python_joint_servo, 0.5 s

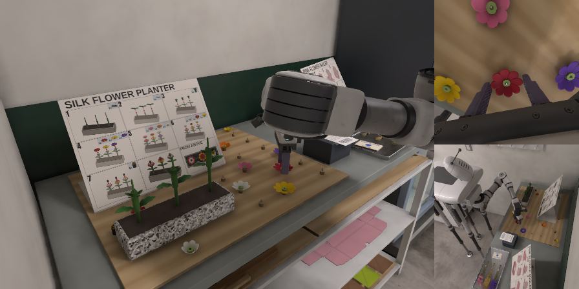R joints -79 105 92 133 81 79 77, 582 75 37, 0 0 -100, 77 -63 0, 60. Torso joints 615. Base. Camera 73 671 443, 75 -52 -40, -58 -81 -4
arm.servo_j([-1.382, 1.828, 1.605, 2.324, 1.405, 1.372, 1.337])
arm.gripper.move(0.060)
torso.move(0.615)
base.move(0.000, 0.000, 0.000)

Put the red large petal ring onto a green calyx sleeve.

arm.servo_j([-1.392, 1.845, 1.562, 2.314, 1.362, 1.393, 1.354])
arm.gripper.move(0.055)
